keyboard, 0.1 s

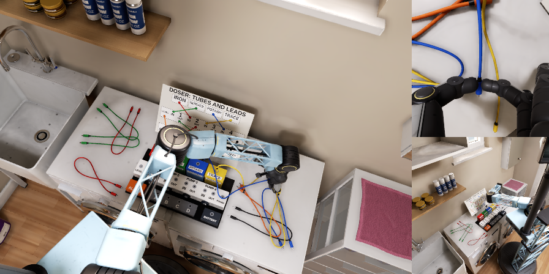R 361 1371 527, -5 100 7, -25 -8 97, 4, tips 0 -16 159, 30 108 171, 0 11 160, -30 94 176. Base. Camera 1401, 4 88 48, 100 -5 0

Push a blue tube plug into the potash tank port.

> f1 x4
